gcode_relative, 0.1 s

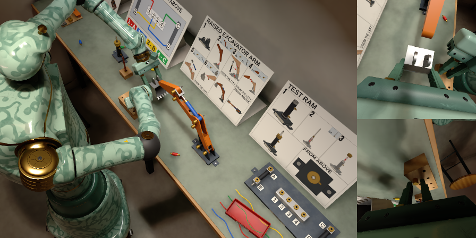R 373 171 61, -5 50 -87, -99 -11 0, 21. L 470 215 109, 22 -55 -81, -93 -37 0, 56. Base. Camera 304 -711 1267, 15 52 -84, 96 -29 0

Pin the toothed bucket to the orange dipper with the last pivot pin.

T1 G91 G1 X0.0 Y0.0 Z0.0 A0.0 B0.0 C0.0 S0.0
T2 G91 G1 X0.0 Y0.0 Z0.0 A0.0 B0.0 C0.0 S45.6
